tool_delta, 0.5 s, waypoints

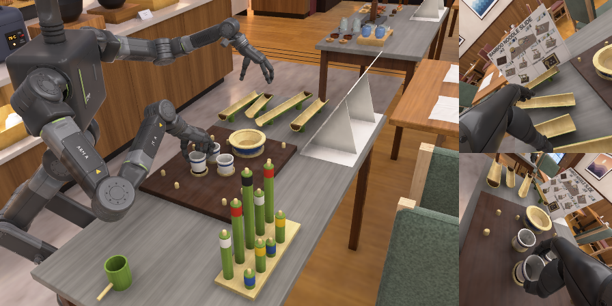R -151 719 1109, -1 100 1, 91 0 42, 48, tips 15 14 124, 24 76 125, 6 76 126, -10 43 56, -22 42 51. L 64 626 1509, 0 100 0, -93 0 37, 96, tips 15 12 123, 21 -106 124, 4 -106 125, -13 -107 122, -28 -104 102. Base. Camera 801, -3 54 84, 100 6 0

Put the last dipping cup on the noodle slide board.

R500499510500499500485t500512499i500494500m500494499r500500500l500500500 L500500500 B500500500
